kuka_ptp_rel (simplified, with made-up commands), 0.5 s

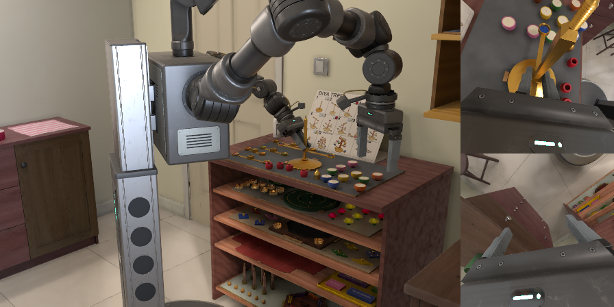R joints -12 127 11 118 -67 30 132, 382 -495 271, 0 0 -100, 0 100 0, 110. L joints 89 57 -111 105 -26 7 -105, 565 240 84, 32 -63 -71, -89 -46 0, 21. Torso joints 630. Base. Camera -263 -1435 619, 29 91 -29, 95 -30 -2

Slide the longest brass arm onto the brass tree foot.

L: PTP_REL {A1 -2.82, A2 -0.66, A3 -0.22, A4 -1.50, A5 2.01, A6 -0.45, A7 -1.80}
L: GRIP(14.8)
